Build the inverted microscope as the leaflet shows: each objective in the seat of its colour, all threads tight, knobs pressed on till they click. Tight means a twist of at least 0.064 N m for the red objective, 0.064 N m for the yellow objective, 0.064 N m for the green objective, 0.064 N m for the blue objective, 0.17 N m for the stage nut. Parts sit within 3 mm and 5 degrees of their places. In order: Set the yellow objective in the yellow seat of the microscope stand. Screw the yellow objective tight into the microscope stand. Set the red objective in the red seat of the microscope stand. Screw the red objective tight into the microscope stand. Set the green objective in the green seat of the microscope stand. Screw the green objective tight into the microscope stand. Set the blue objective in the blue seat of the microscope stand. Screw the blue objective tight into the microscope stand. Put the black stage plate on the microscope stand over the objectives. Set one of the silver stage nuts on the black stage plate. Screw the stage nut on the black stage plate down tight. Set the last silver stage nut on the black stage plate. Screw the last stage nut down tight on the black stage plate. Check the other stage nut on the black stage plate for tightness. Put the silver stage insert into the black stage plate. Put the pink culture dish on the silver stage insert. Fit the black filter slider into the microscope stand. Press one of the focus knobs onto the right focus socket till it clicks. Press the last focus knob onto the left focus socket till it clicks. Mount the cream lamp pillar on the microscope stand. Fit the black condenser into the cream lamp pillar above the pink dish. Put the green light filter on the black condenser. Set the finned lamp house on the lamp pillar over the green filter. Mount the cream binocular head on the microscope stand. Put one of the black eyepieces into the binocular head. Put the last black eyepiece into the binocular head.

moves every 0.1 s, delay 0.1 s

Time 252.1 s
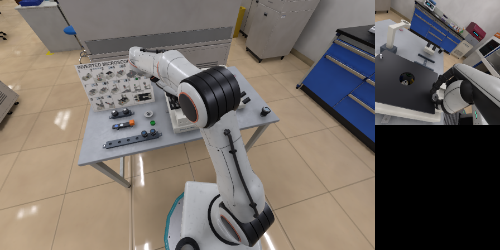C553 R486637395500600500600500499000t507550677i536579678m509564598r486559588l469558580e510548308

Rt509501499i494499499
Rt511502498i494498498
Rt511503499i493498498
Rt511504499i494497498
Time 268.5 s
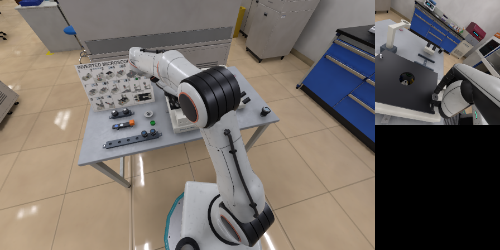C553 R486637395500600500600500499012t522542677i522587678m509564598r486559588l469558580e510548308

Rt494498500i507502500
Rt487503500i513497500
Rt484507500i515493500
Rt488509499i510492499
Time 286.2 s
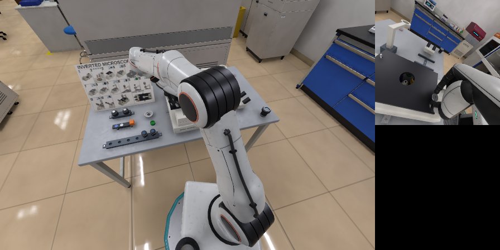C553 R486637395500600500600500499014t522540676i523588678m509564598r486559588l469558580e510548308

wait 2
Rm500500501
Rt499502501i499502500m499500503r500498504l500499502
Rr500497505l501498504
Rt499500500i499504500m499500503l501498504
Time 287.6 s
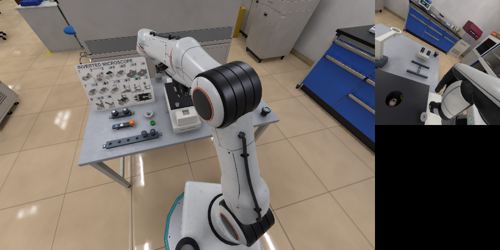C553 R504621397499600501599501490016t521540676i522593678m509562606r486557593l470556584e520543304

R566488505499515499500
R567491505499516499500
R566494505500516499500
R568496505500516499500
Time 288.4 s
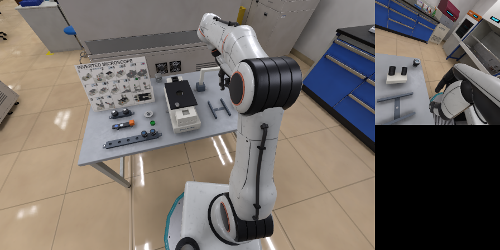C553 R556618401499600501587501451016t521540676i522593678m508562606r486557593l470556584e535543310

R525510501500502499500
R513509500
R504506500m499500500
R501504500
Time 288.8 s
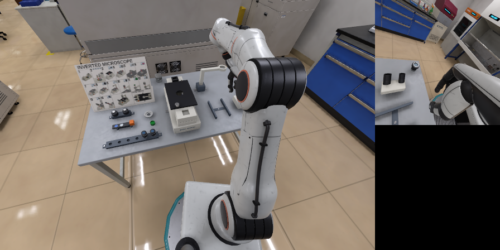C553 R566622402500600500586500449016t521540676i523593678m508562606r486557593l470556584e539545313

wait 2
Rm499500500
Ri500501500
Rm499500500
Ri501501500
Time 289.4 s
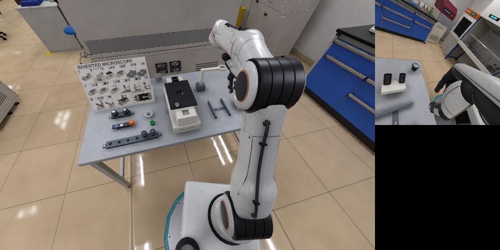C553 R566623402500600500586500449016t521540676i524593678m507562606r486557593l470556584e539545313

hold
Ri501501500m499499499
Ri502501500
B500503501
Rm499500500 B499510504
B498518507
B497526510
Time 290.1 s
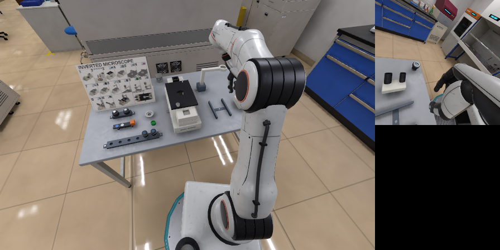C553 R563623402500600500586500449017t521540676i527594678m505562605r486557593l470556584e535545312

B497534513
B496542515
R499500499 B495548518
B494554521
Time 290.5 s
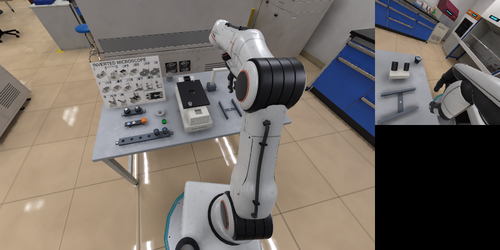C554 R562624397500600500587500450017t521540676i527594678m505562605r486557593l470556584e536545307

B494559523
B494563523
B493565525
B492569527
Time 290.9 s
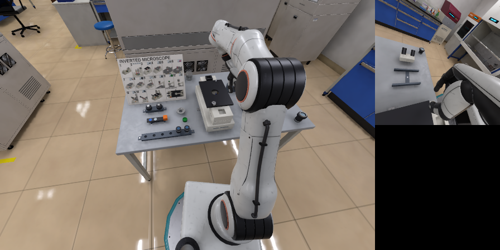C553 R560620400500600500587500450017t521540676i527594678m505562605r486557593l470556584e530541310

Rm499500500 B492570527
B492571527
B492571527
B493569526
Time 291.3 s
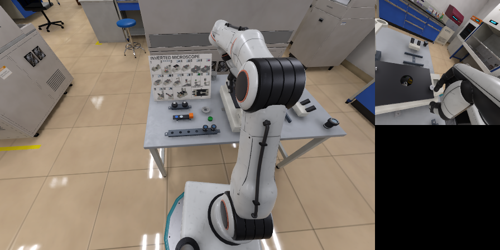C553 R555622397500600500587500450017t521540676i527594678m505562605r486557593l470556584e525543307

Ri501500500 B493566525
Rm499500500 B493563524
B494559522
B495552520
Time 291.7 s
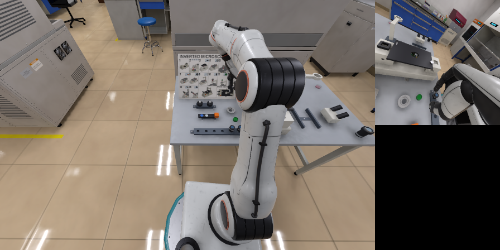C553 R557624398500600500587500451017t521540676i528594678m504562605r486557593l470556584e529545308

B495547518
B496541516
B497533513
Rm499500500 B497526510
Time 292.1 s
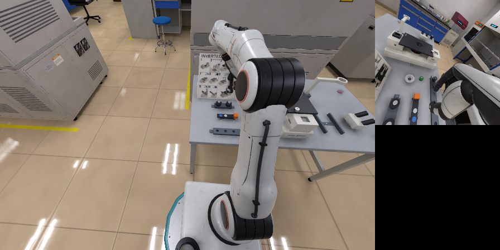C553 R561621398500600500587500450017t521540676i528594678m504562605r486557593l470556584e534543308

B498518507
B499510504
Rm499500500 B500504499
Ri501500500 B500504494
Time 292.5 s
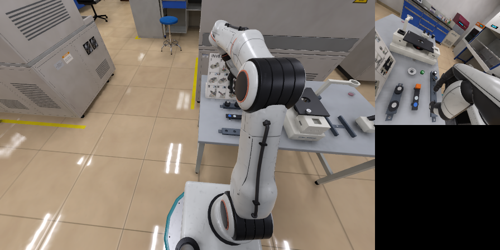C553 R569623397501600500586500449017t521540676i529594678m503562605r486557593l470556584e542544308

B500510487
Rm499500500 B500517480
B501522474
R500499499 B501527468
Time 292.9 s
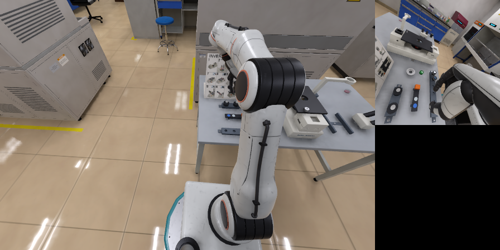C554 R566624396500600500585500447016t521540676i530593678m503562605r486557593l470556584e537545307

Rm499500500 B501532460
B502537455
B502542450
B502547443
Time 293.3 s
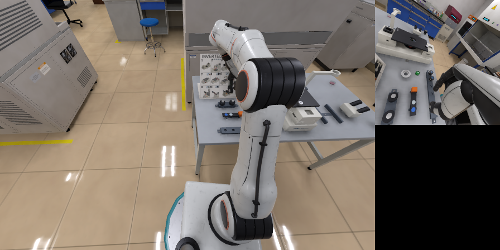C553 R568624396500600500584500446016t521540676i530593678m502562605r486557593l470556584e537545308

Ri500501500m499500500 B503550439
B503554435
B504558430
B504561427
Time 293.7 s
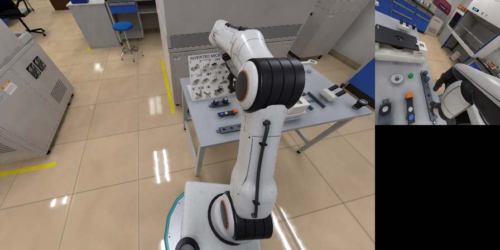C553 R569623396500600500583500444017t521540676i531594678m502562605r486557593l470556584e535544309

Ri500499500 B505563423
B505565421
B505567418
B505569416
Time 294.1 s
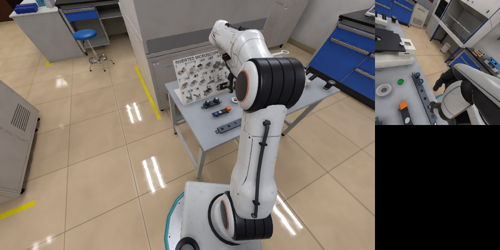C554 R571621394500600500582500443017t521540676i531594678m502562605r486557593l470556584e537542307

B505570416
B505570416
B505570415
B506569416
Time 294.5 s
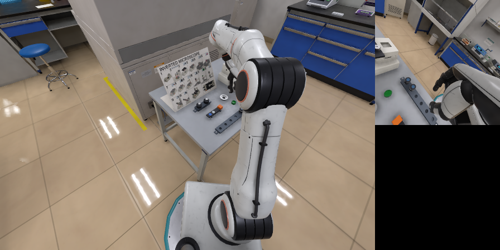C553 R571622396500600500584500445017t521540676i531594678m502562605r486557593l470556584e538544308

B506568418
B505567419
B504564422
B504562424
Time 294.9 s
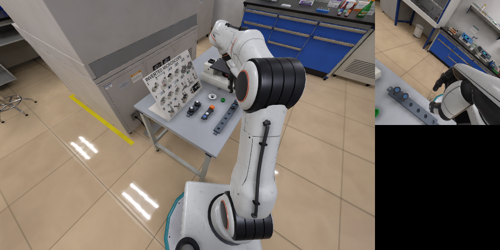C554 R571623396500600500583500444017t521540676i531594678m502562605r486557593l470556584e537545309

B504560426
B504558430
B503554436
B503550439
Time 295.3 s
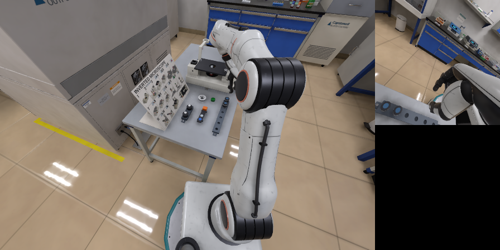C554 R568625395500600500583500445017t521540676i531594678m502562605r486557593l470556584e535546307

B502545445
B502541451
B502537456
B501531462
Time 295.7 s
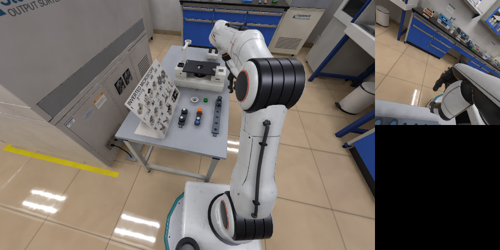C553 R566623398500600500585500447017t521540676i531594678m502562605r486557593l470556584e538544309

B501526468
B500520475
B500516481
B500510488
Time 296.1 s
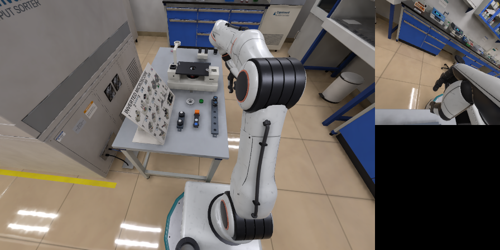C554 R563620397500600500585500447017t521540676i531594678m502562605r486557593l470556584e534541308

B500505495
B500505499
B501512500
B502522500
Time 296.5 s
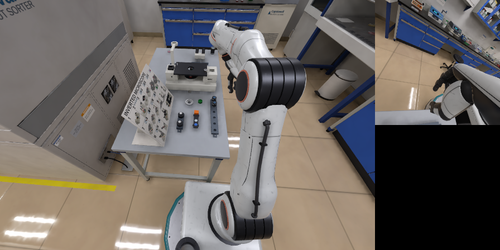C553 R566622399500600500586500448017t521540676i531594678m502562605r486557593l470556584e537543310

B502533501
B502542501
B502549500
B502555500
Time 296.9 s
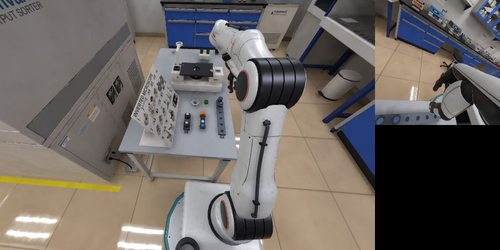C553 R561621398500600500586500449017t521540676i531594678m502562605r486557593l470556584e531542309

B503561500
B503564500
B503567501
B503569501
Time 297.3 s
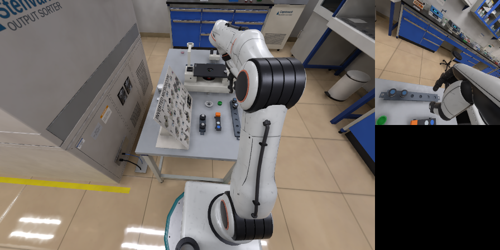C554 R559622398500600500586500448017t521540676i531594678m502562605r486557593l470556584e528543309

B504568500
B504567500
B503563501
B502559500
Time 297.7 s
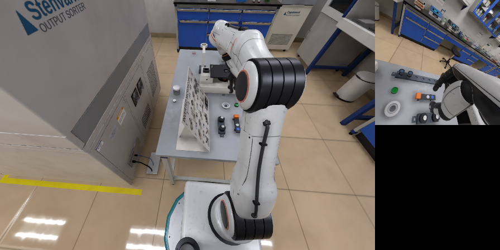C554 R558623400500600500586500449017t521540676i531594678m502562605r486557593l470556584e527545311

B502552500
B502545500
B502537501
B502528500
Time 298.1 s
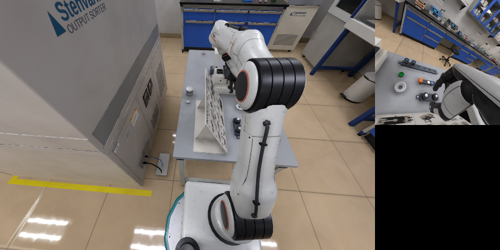C554 R562619395500600500586500449017t521540676i531594678m502562605r486557593l470556584e533540306

B501518500
Rr499500500 B500509500
hold
hold
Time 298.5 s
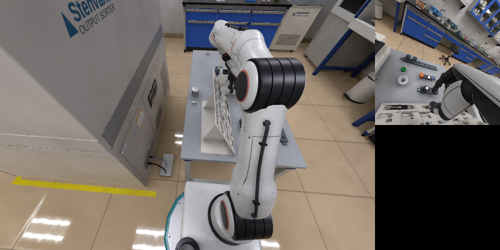C553 R568623395500600500586500448016t521540676i531594678m502561605r485557593l470556584e541545306

hold
hold
hold
hold
hold
hold
hold
Rr501500500
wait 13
Rr499500500
hold
hold
R502496502500499500500t500496500i499503500
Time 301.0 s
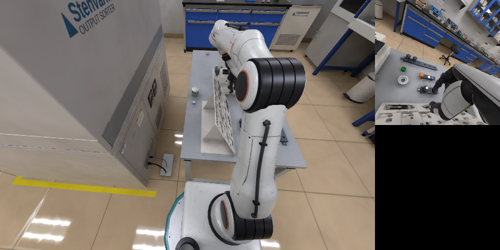C553 R568623396500600500586500449016t521540676i531594678m501561605r485557594l470556584e540545306

R504494506i499504500
R502499506501502497500
R498504504503506494500
R490497497505507490500t500499500
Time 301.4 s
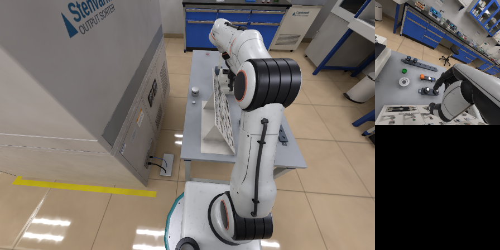C553 R569621399504600502585497448022t521536676i531598678m501561605r485557594l470556584e543544309

R483485490504505487500
R474470488498497484500r501500500
R468462490491488483500
R466462496486481486500
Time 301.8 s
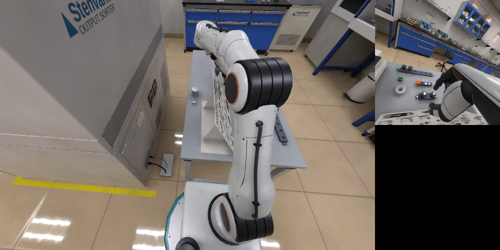C553 R561609395526597502585478452023t521535676i531598678m502562605r486557594l470556584e536543305

R468467501482477489500
R470473507480474492500
R469480511480473495500
R468487515481475499500
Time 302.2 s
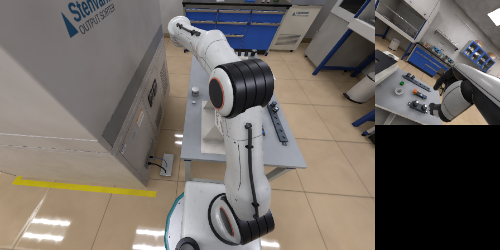C553 R548600396539592490591460486023t521535676i531598678m502562605r486557594l470556584e527546305

R465494519484477502500
R462506524488482507500
R459517528493488511500
R461528528501497515500
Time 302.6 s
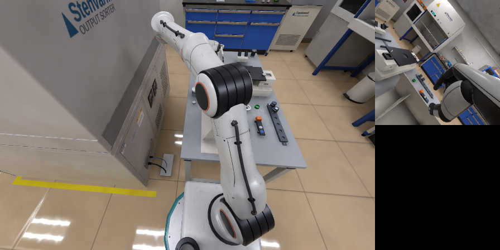C553 R530602407536591480592469523023t521535676i531598678m502562605r486557594l470556584e518554312

R464536525508506517500r499500500
R470543521513514518500
R474548517516519518500
R480551513517521516500
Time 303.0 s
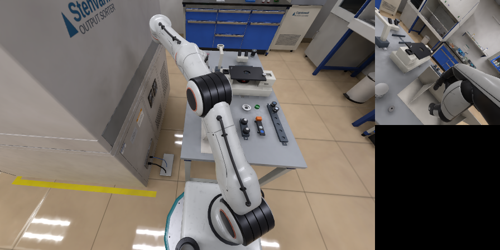C553 R514621417511599492599489502023t521535676i531598678m501561605r485557594l470556584e515564321

R486553510516521513500
R496557509511514508500
R506557510504505503500
R511554516498496501500
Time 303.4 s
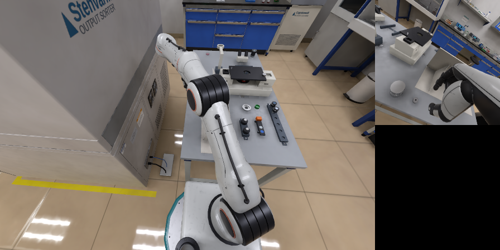C553 R511645422500600505598501481023t521535676i531598678m501561605r485557594l470556584e516568325

R512550521494491499500
R508541518496492499500r501500500
R504530512500496501500
R502518506
